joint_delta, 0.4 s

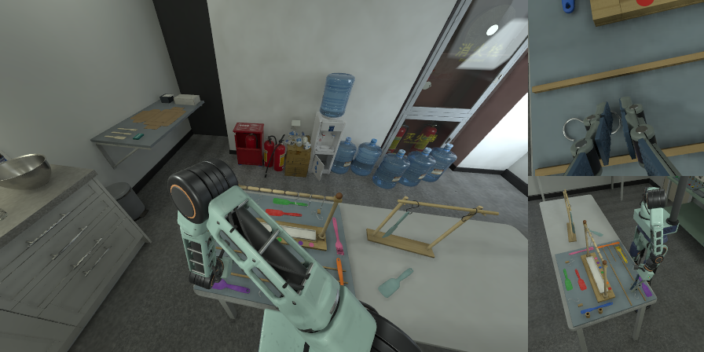R joints -59 61 11 117 70 -38 169, 299 366 789, 50 3 -87, 7 -100 0, 13. Torso joints 457. Base. Camera 2 150 1600, 73 13 -67, 17 -98 0

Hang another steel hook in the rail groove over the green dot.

R500488502509507501495500 B500500500
